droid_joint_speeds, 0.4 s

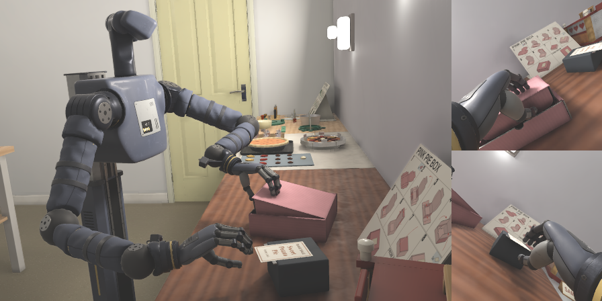R joints -1 35 14 82 -51 43 87, 570 -399 879, 75 39 -54, 48 25 84, 30, tips 15 24 124, 21 69 125, 5 69 125, -12 70 121, -28 72 110. L joints 65 21 -98 112 -10 -77 102, 528 -62 898, 51 -27 -82, -83 10 -54, 46, tips 16 -17 124, 21 -78 126, 4 -78 125, -12 -78 121, -28 -80 109. Torso joints 675. Base. Camera 872 -1203 1298, -36 91 -21, 93 36 -7

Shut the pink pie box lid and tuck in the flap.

[0.29, -0.03, -0.22, -0.17, -0.07, -0.06, 0.00, 0.84, 0.000, 0.023, 0.000, 0.000, -0.018, 0.000, -0.002, -0.015, 0.001, 0.000, -0.022, 0.000, -0.001, -0.026, 0.000, 0.08, 0.01, 0.12, 0.06, 0.57, -0.01, -0.10, 0.67, 0.000, 0.000, 0.000, 0.000, 0.000, 0.000, 0.002, 0.000, 0.000, 0.000, 0.000, 0.000, 0.000, 0.000, 0.000, -0.001, 0.000, 0.000, 0.000]
